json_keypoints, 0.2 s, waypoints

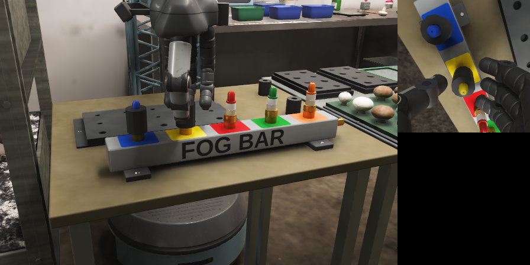R 826 -163 105, 0 0 -100, -92 38 0, 46, tips 0 -35 175, 30 29 178, 0 34 178, -30 29 178. Camera 1384 -299 293, -89 25 -39, 27 96 0
{"arm": {"points": [826.4, -162.7, 224.9, 856.4, -175.7, 104.8, 795.2, -150.4, 105.1], "thumb": [0.0, -35.3, 175.4], "index": [30.3, 28.9, 177.6], "middle": [0.0, 34.3, 178.4], "ring": [-30.3, 29.3, 177.8]}}

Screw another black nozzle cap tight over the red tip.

{"arm": {"points": [825.1, -162.1, 238.1, 853.4, -174.2, 118.0, 795.6, -150.9, 118.2], "thumb": [0.0, -34.0, 176.0], "index": [30.3, 30.4, 178.4], "middle": [0.0, 31.7, 178.5], "ring": [-30.3, 30.6, 178.1]}}
